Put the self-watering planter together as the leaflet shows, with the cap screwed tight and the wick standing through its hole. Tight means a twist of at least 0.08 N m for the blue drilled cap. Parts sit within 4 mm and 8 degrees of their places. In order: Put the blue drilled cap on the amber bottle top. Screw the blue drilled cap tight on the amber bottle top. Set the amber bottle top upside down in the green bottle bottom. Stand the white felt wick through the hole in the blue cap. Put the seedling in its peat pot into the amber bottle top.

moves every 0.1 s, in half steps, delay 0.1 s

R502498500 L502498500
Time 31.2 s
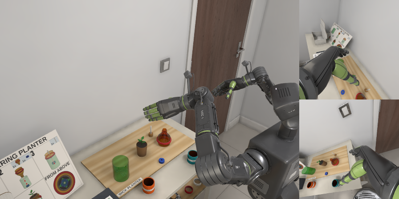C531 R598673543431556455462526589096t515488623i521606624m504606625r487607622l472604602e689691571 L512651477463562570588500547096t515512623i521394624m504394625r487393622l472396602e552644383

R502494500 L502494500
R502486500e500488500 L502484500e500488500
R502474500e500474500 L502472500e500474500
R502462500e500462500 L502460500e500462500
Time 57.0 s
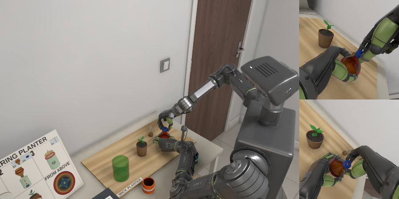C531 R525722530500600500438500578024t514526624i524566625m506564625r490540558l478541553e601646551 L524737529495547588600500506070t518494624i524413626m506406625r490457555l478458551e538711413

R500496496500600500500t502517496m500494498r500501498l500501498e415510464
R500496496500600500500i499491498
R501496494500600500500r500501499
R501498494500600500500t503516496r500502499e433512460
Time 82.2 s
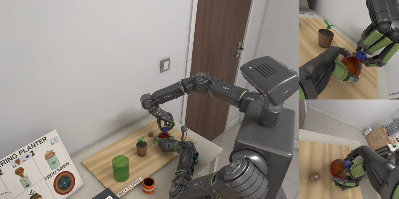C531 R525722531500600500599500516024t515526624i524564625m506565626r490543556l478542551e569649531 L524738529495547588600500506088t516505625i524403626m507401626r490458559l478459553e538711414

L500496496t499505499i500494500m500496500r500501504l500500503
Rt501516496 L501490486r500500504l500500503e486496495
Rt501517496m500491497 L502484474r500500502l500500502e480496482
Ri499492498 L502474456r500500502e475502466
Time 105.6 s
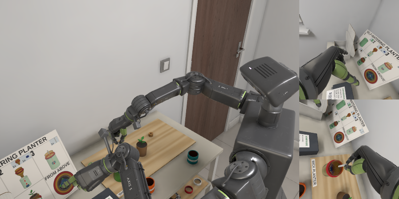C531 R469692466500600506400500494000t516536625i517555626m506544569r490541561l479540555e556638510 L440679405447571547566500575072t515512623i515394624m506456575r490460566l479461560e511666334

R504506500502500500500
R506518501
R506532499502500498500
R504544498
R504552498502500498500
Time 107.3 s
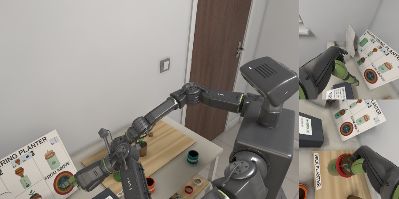C531 R469719465502600508400502494000t516537625i517555626m506544569r490541561l479540555e554651508 L440679405447571547566500575072t515512623i515394624m506456575r490460566l479461560e511666334

hold
R504498498
hold
hold
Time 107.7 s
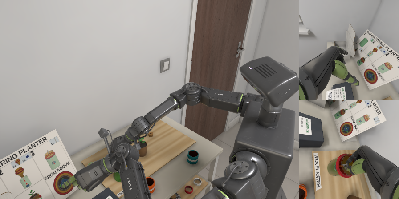C531 R469719465502600508400502494000t516537625i517555626m506544569r490541561l479540555e554651508 L440679405447571547566500575072t515512623i515394624m506456575r490460566l479461560e511666334

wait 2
Rt501505499i500495499
R504496500t500502500i500498500
R504494500t500499500i500501500
R504492502t500497500i500503500
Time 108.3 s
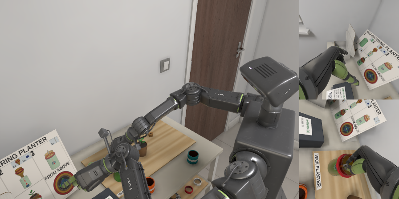C531 R469718465502600508400502494000t515536625i516556627m506544569r490541561l479540555e554651508 L440679405447571547566500575072t515512623i515394624m506456575r490460566l479461560e511666334

R504488502t500495499i500505499
R504482500
R502474500t500498500m500500502r500500502l500500501
R502460500l500500502
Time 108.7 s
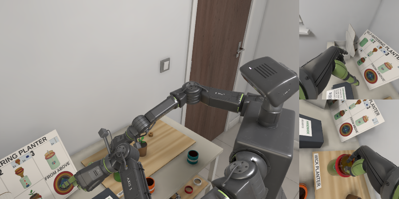C531 R469714465501600508400502494006t515532625i516561626m506544570r490541562l479540555e554649508 L440679405447571547566500575072t515512623i515394624m506456575r490460566l479461560e511666334

R504448500t500501500i499500500m500499503
R504440500m500500502r500500502l500500502
R504442502t500501500m500500502
R504454502m500500502r499500502l500500502
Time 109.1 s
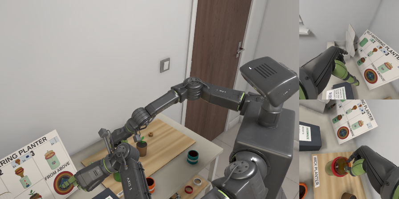C531 R469703465501600509400502494004t515533625i515561626m506543572r491541564l478540557e555643509 L440679405447571547566500575072t515512623i515394624m506456575r490460566l479461560e511666334

R504470500m500500502
R504484500r500499501l500499501
Rr500499501
hold
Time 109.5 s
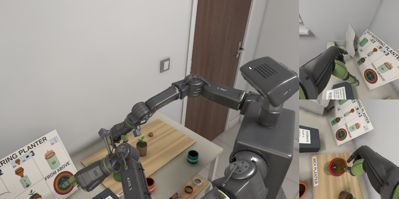C531 R470700465502600509400502494004t515533625i515561626m506543574r490540565l478540559e555641509 L440679405447571547566500575072t515512623i515394624m506456575r490460566l479461560e511666334

Rr500500501l501499501
hold
hold
hold
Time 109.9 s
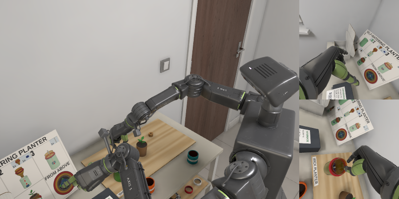C531 R470700465502600509400502494004t515533625i515561626m506543574r490540566l479539560e555641509 L440679405447571547566500575072t515512623i515394624m506456575r490460566l479461560e511666334

hold
hold
hold
hold
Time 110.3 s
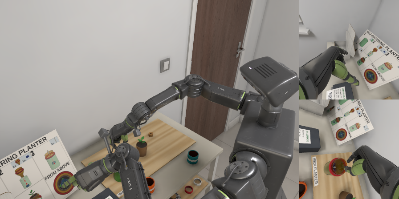C531 R470700465502600509400502494004t515533625i515561626m506543574r490540566l479539560e555641509 L440679405447571547566500575072t515512623i515394624m506456575r490460566l479461560e511666334

hold
hold
hold
hold
